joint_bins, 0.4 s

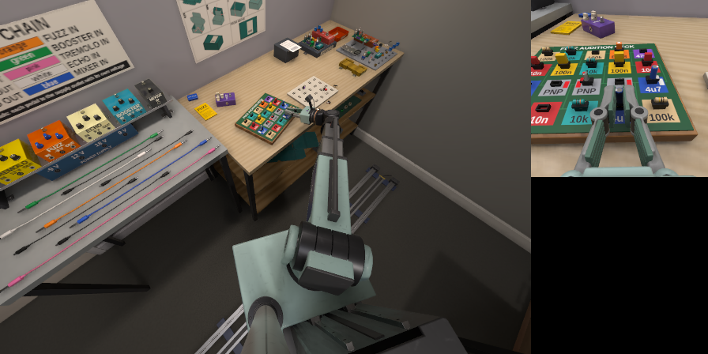R joints 31 73 100 99 80 -69 77, 757 -181 61, 73 63 -26, 66 -75 1, 8. Torso joints 687. Base. Camera 18 152 790, 47 -13 -87, -27 -96 0

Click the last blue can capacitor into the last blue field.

128 126 129 129 129 128 126 0 128 128 128 128
